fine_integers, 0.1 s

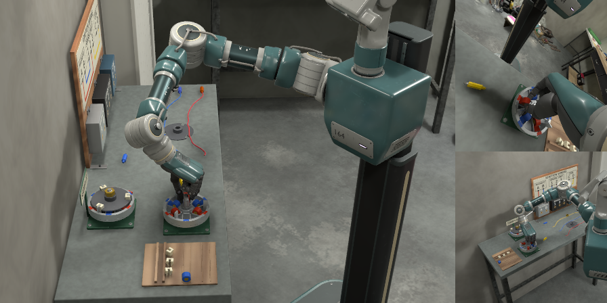R 465 -204 58, 5 -3 -100, -78 62 -6, 3, tips 15 35 125, 16 59 125, 7 45 62, -10 43 56, -22 41 51. Base. Camera 1256 846 1063, -55 -62 -55, -75 66 1
46495,-20360,5796,-13466,28042,-758,264,1471,3451,12462,1565,5907,12541,676,4523,6225,-996,4264,5599,-2160,4148,5093,0,0,0

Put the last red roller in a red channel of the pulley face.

46690,-20406,5591,-13646,28367,352,39,1658,4955,11972,1771,4566,12055,672,4525,6217,-1046,4220,5648,-2121,4147,5094,-4,-3,-3
